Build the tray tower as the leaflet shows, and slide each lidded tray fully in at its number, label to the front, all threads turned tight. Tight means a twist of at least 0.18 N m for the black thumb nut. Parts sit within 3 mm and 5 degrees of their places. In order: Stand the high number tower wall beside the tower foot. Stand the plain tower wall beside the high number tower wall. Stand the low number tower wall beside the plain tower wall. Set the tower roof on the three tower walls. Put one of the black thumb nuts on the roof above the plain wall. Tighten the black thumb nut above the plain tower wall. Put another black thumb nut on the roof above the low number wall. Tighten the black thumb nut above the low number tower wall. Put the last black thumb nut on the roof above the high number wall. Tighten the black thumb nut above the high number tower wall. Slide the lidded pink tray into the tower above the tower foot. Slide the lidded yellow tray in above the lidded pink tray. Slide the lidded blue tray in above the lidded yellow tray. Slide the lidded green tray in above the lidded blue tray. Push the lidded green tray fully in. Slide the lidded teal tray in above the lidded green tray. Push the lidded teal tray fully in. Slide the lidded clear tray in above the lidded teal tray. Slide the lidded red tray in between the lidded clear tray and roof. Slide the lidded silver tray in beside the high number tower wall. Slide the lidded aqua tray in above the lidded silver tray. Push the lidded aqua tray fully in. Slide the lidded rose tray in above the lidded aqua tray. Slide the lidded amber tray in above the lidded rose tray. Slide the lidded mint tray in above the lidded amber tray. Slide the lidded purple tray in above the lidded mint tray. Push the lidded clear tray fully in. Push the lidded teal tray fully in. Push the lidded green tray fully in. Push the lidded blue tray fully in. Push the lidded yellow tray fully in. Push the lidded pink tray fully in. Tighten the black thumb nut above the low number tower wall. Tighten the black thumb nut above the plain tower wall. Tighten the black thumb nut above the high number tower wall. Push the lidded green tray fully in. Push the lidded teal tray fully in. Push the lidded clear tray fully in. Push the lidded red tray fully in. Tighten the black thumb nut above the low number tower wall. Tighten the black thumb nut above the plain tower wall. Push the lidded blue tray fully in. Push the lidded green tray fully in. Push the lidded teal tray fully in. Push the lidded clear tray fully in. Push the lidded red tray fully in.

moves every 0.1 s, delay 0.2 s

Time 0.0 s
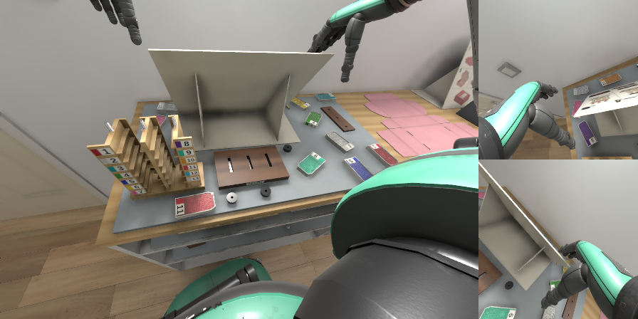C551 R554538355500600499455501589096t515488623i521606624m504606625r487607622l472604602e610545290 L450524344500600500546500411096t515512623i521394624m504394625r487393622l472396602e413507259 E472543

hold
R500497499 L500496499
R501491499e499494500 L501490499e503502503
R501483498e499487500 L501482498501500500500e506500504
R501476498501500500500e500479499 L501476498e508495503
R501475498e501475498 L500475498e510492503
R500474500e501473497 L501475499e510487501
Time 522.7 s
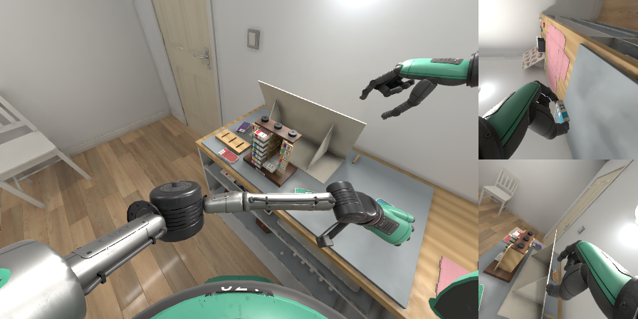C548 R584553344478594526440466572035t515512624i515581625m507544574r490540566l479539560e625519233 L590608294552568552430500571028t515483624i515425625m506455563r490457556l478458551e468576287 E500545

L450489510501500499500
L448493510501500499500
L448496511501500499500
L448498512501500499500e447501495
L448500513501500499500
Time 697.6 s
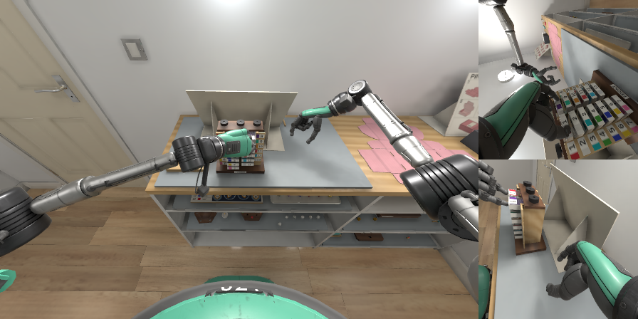C548 R557602373478594474423500564035t515512624i515581625m507544574r490540566l479539560e590561289 L498589351502550587400500502038t516490624i515416625m506456574r490460566l479461560e396568277 E500545

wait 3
L500500500t498500500
hold
L500500500
L500500499
hold
L500500499
Lt498500500
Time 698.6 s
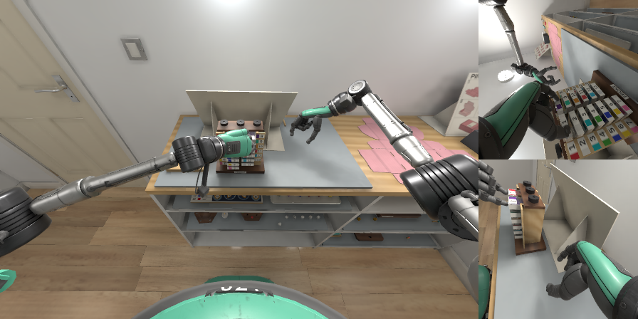C548 R557602373478594474423500564035t515512624i515581625m507544574r490540566l479539560e590561289 L498589350502550587400500502038t515490624i515416625m506456574r490460566l479461560e396568277 E500545

L500500499
L500500498
L500500496
L500499493t501500500
L500499491
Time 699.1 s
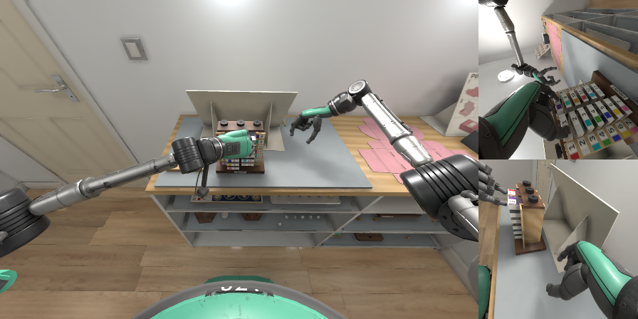C548 R557602373478594474423500564035t515512624i515581625m507544574r490540566l479539560e590561289 L498589349502550587400500502038t514490624i515416625m506456574r490460566l479461560e396569276 E500545

L499499491
L497498491498499500500
L490494486494497500500
L483490480490495500500
L473486477485492499500
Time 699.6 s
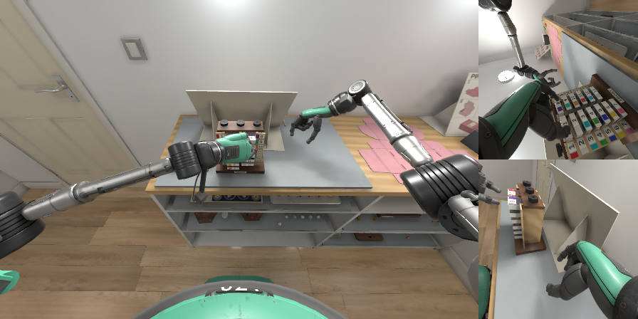C548 R557602373478594474423500564035t515512624i515581625m507544574r490540566l479539560e590561289 L497589344501552586400500501038t515490624i515416625m506456574r490460566l479461560e395569275 E500545

L465485476481490499500
L458489480478489498500
L454494487476488497500
L453502500476488496500
L453510511476488495500
